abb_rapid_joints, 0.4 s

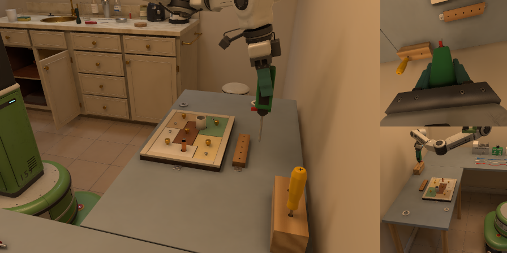R joints -38 73 78 83 -62 -87 -40, 923 -44 285, 27 0 -96, 0 100 0, 46. Torso joints 549. Base. Camera 918 -780 560, -23 84 -48, 96 26 0
MoveAbsJ [-38.3,73.5,78.2,82.5,-61.8,-87.3,-40.4], vmax, fine, tool0;
g_MoveTo 46.3;
Set_torso [548.7];
Set_base [0.0,0.0,0.0];

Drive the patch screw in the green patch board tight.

MoveAbsJ [-57.4,71.6,80.7,97.5,-63.8,-88.9,-36.1], vmax, fine, tool0;
g_MoveTo 36.4;
Set_base [-0.1,0.1,0.0];
